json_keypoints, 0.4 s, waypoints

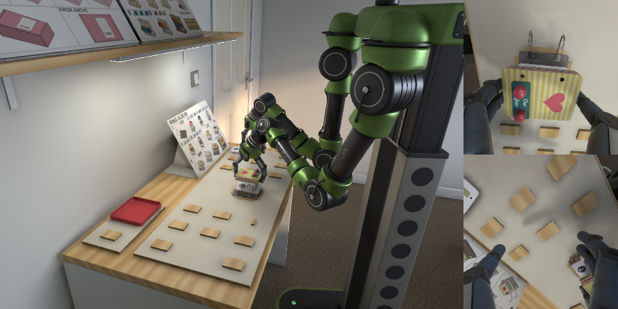R 378 -396 953, 0 0 -100, -65 76 0, 114, tips 0 -66 145, 12 65 147, -12 65 147. L 389 -184 907, -1 0 -100, 96 -28 -1, 97, tips 0 58 146, 12 -57 147, -12 -57 147. Base. Camera 403 982 1515, 5 -91 -40, -100 -6 1
{"right": {"points": [378.6, -395.9, 1073.2, 421.9, -447.1, 953.2, 335.0, -345.1, 953.1], "thumb": [0.0, -66.4, 145.4], "index": [11.5, 64.7, 146.6], "middle": [-11.5, 64.8, 146.6]}, "left": {"points": [389.6, -184.5, 1026.9, 444.7, -200.6, 906.4, 332.4, -167.8, 907.4], "thumb": [0.0, 57.5, 145.7], "index": [11.5, -56.6, 146.9], "middle": [-11.5, -56.6, 146.9]}, "base": [0.0, 0.0, 0.000]}

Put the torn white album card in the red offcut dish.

{"right": {"points": [383.7, -300.9, 1056.4, 438.2, -339.0, 936.3, 328.2, -263.6, 936.5], "thumb": [0.0, -65.9, 145.0], "index": [11.5, 64.6, 146.5], "middle": [-11.5, 64.6, 146.5]}, "left": {"points": [384.6, -30.0, 1034.9, 434.0, -44.6, 914.8, 334.8, -15.6, 915.0], "thumb": [0.0, 48.1, 146.6], "index": [11.5, -49.0, 147.8], "middle": [-11.5, -49.0, 147.8]}, "base": [-0.1, -0.2, 0.000]}
